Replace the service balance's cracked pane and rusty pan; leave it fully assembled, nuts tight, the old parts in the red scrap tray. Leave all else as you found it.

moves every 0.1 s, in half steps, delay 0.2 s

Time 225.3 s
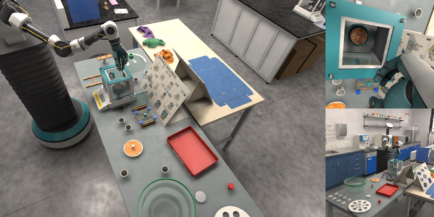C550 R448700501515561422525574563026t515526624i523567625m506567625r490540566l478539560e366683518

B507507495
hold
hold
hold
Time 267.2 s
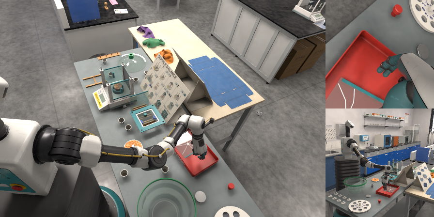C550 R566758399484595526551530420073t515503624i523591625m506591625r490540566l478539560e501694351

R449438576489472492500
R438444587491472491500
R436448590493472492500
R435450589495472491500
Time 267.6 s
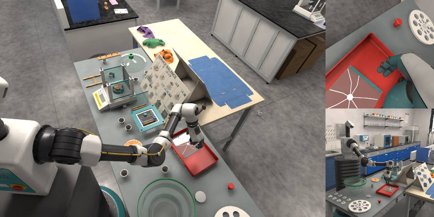C550 R559746410485598516565522427074t515502624i523591625m506591625r490540566l478539560e499694354

R433452590498472492500
R431452586500474491500
R430452584500474491500
R427452584497474490500
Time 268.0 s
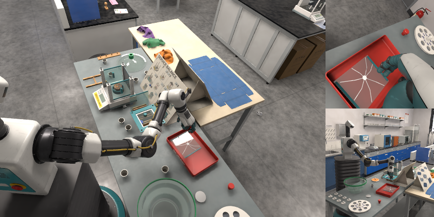C550 R546737427488599511579516440074t515502624i523591625m506591625r490540566l478539560e490699367

R426452582497476490500
R424452578498476492500
R424450577498476492500
R422448573496478493500
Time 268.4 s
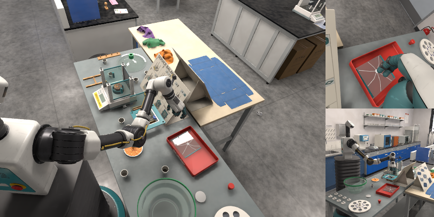C550 R532728444493599508589510454074t515502624i523591625m506591625r490540566l478539560e479701381

R421446571496480493500
R419446568496480493500
R417444564497482495500
R416444563497482495500
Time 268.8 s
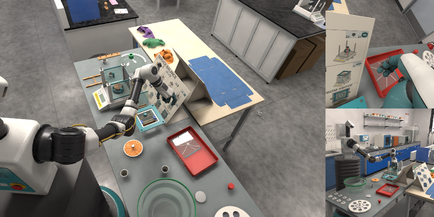C550 R517719458497600504595504468074t515502624i523591625m506591625r490540566l478539560e465699394

R418442559495484496500
R430452550496486497500
R445460537497490499500
R468476520499494498500
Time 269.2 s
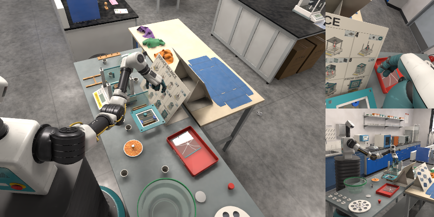C550 R501708470500600501598500479074t515502624i523591625m506591625r490540566l478539560e453692404

hold
hold
R498498496
hold
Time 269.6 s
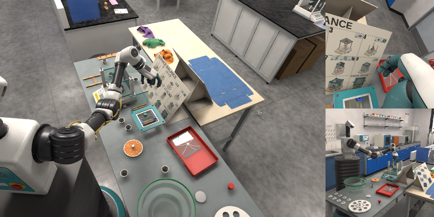C550 R496705474501600500599499483074t515502624i523591625m506591625r490540566l478539560e447688408

hold
hold
R496498497
hold
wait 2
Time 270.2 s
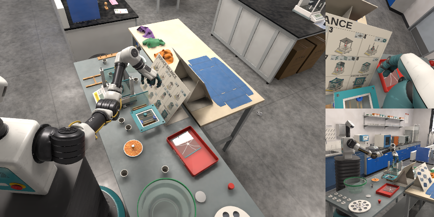C550 R496705474501600500599499483074t515502624i523591625m506591625r490540566l478539560e447688408

B500500501
B502501509
B505502525
B508503543
B511504556
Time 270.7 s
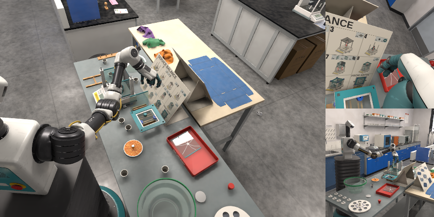C550 R495705475501600500599499484074t515502624i523591625m506591625r490540566l478539560e447688408

B513505565
B513505567
B512505565
B511504557
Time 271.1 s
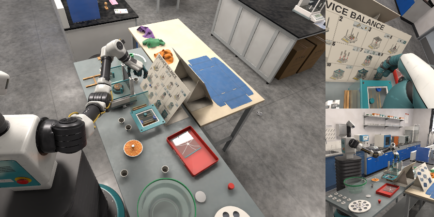C550 R467705497501600500600499501074t515502624i523591625m506591625r490540566l478539560e429688424

B508503542
B504502525
hold
hold
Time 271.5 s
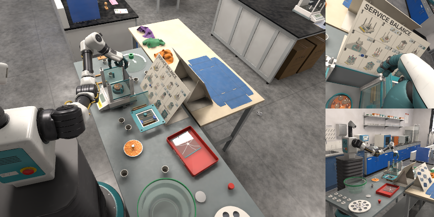C550 R442705510501600500599499515074t515502624i523591625m506591625r490540566l478539560e417688432

hold
hold
hold
hold
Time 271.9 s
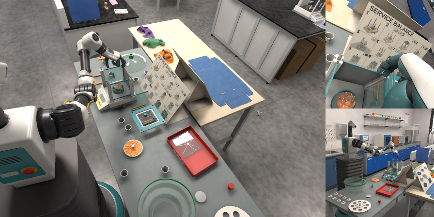C550 R440705511501600501599499517074t515502624i523591625m506591625r490540566l478539560e416688432

hold
hold
hold
R498520496
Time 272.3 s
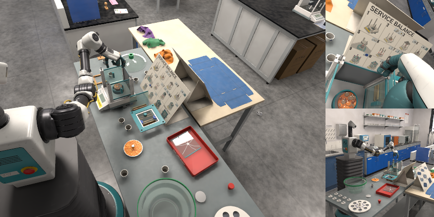C550 R439705511501600500599499517074t515502624i523591625m506591625r490540566l478539560e416688432

R495546498
R495570498498500501500
R497578499
R499586498
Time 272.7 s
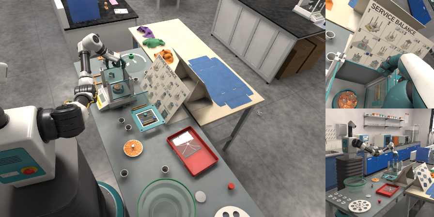C550 R439709511501600500599499517074t515502624i523591625m506591625r490540566l478539560e416690431

R498590496
R498592496
R498588496
R498556496
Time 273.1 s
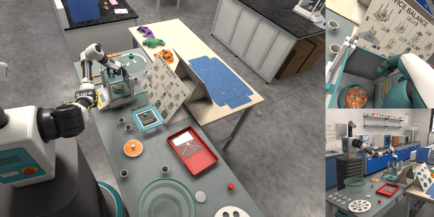C550 R439726512500600500599500517074t515502624i523591625m506591625r490540566l478539560e416695428

R498522496
hold
hold
hold
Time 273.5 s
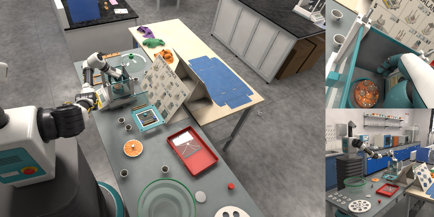C550 R439739511500600500599500517074t515502624i523591625m506591625r490540566l478539560e416698426

hold
R502494499
hold
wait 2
R496522497
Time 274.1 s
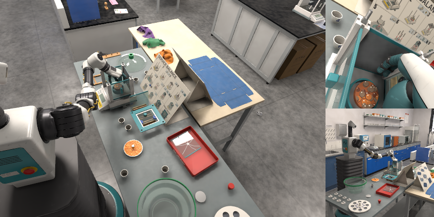C550 R439739512500600500599500517074t515502624i523591625m506591625r490540566l478539560e416697427

R496546497
R495554496501498502500
R498536496
R498518496
hold
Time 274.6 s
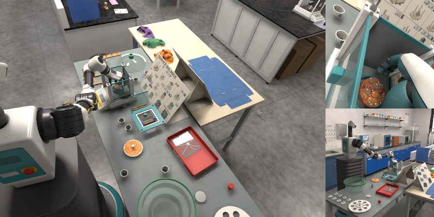C550 R439746512500600500599500517074t515502624i523591625m506591625r490540566l478539560e416698426

hold
Rt500506500i500494500m500495500
hold
Rt500506500i500494500m500495500
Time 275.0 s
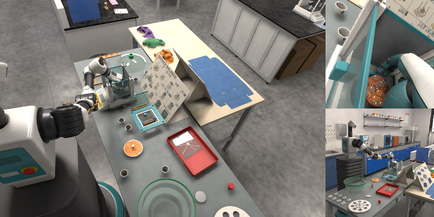C550 R439749512499600500598501518074t515502624i523591625m506591625r490540566l478539560e416698426

Rt500505500i500494500m500495500
Rt500505500i500494500m500495500
Rt500505500i500495500m500495500
Rt500504500i500495500m500495500
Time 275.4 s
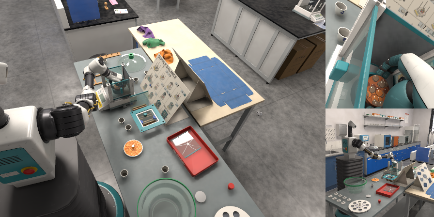C550 R439749512499600500598501518060t515509624i523584625m506585625r490540566l478539560e416698426

Rt500499500i501500500m500495500
Ri500501500m500495500
Rt501505500i500498500m500499500
Rt501515499i499493500m500496499r500500498l501501498
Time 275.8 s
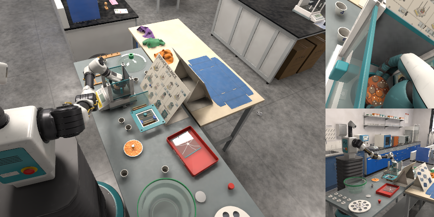C550 R439749512499600500598501518054t515511624i524580625m506580625r490540566l478539560e416698426

Rt501523497i499489499m500493498r500500497
Rt501522496m500491497r500500497l501500497
Rt501522496i499487498m500489497r500500497l500500497
Ri499486498r500500497
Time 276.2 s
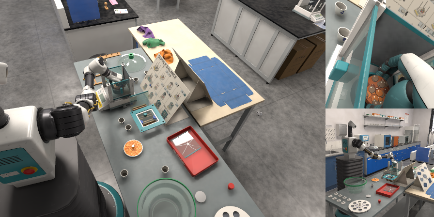C550 R439749512499600500598501518050t515514624i524580626m506579625r490540564l479540558e416698426

Rm500489498r500500497l500500498
Rr500500497l501501498
hold
R498480496r500501497l500501498
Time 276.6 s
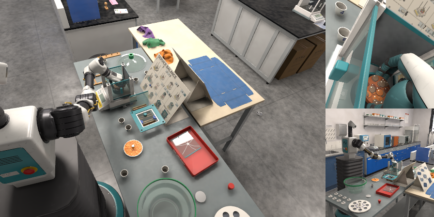C550 R439749512499600500598501518049t515515624i524579625m506578625r490540561l479540555e416698426

R498454496
R501430497l500500498
R501416497
R498412496t502521496r499501499l500501499
